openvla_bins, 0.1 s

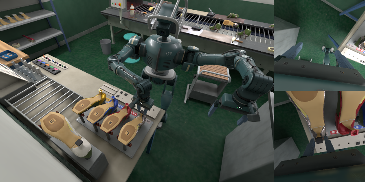R 32 122 792, -2 69 73, -85 -39 35, 32. L 387 118 583, -3 69 73, -94 -27 22, 110. Base. Camera 1620, 3 -69 -72

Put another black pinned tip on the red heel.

129 128 128 128 128 128 75 128 128 128 128 128 128 255 128 128 128
